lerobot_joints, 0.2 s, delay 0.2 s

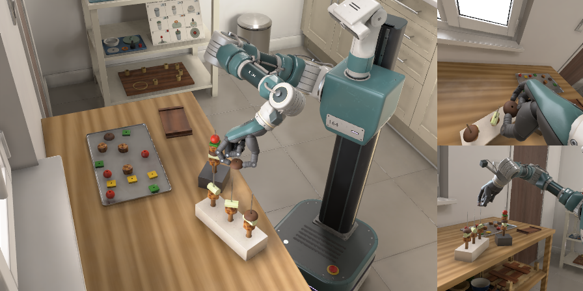R joints 121 29 -99 103 75 -103 136, 570 -75 985, 34 15 -93, 46 -89 2, 17, tips 17 24 107, 18 68 108, 6 45 66, -10 41 59, -21 40 54. Torso joints 493. Base. Camera 1335 469 1820, -61 -48 -63, -63 77 2
{"j1.pos": 120.6, "j2.pos": 29.3, "j3.pos": -98.8, "j4.pos": 103.1, "j5.pos": 75.4, "j6.pos": -103.4, "j7.pos": 136.2, "grip.pos": 18, "thumb_x.pos": 16.9, "thumb_y.pos": 23.8, "thumb_z.pos": 106.6, "index_x.pos": 17.6, "index_y.pos": 67.8, "index_z.pos": 107.6, "middle_x.pos": 6.2, "middle_y.pos": 44.6, "middle_z.pos": 65.6, "ring_x.pos": -9.6, "ring_y.pos": 41.3, "ring_z.pos": 58.9, "little_x.pos": -21.4, "little_y.pos": 40.4, "little_z.pos": 53.6, "t1.pos": 493.4, "forward.pos": 0.0, "left.pos": 0.0, "turn_left.pos": 0.0}

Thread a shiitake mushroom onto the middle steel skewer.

{"j1.pos": 119.1, "j2.pos": 26.9, "j3.pos": -99.1, "j4.pos": 98.1, "j5.pos": 73.8, "j6.pos": -102.0, "j7.pos": 134.1, "grip.pos": 15, "thumb_x.pos": 16.7, "thumb_y.pos": 24.7, "thumb_z.pos": 105.2, "index_x.pos": 17.6, "index_y.pos": 64.1, "index_z.pos": 106.3, "middle_x.pos": 6.3, "middle_y.pos": 44.7, "middle_z.pos": 65.6, "ring_x.pos": -9.7, "ring_y.pos": 41.0, "ring_z.pos": 59.5, "little_x.pos": -21.2, "little_y.pos": 40.4, "little_z.pos": 53.5, "t1.pos": 493.4, "forward.pos": 0.0, "left.pos": 0.1, "turn_left.pos": 0.0}
